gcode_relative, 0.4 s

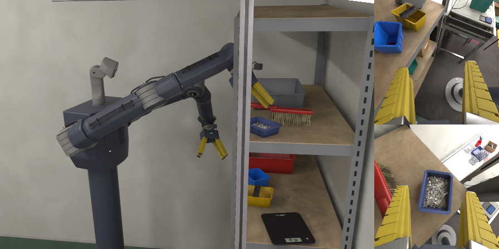R 818 -101 1455, 55 -32 -77, -50 -86 0, 110. L 504 264 1060, 38 -67 -64, -74 -64 22, 110. Camera 1148 -1492 1889, -39 86 -33, 92 40 -2

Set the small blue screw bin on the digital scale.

T1 G91 G1 X0.4 Y-1.1 Z-5.0
T2 G91 G1 X0.0 Y-0.1 Z0.0
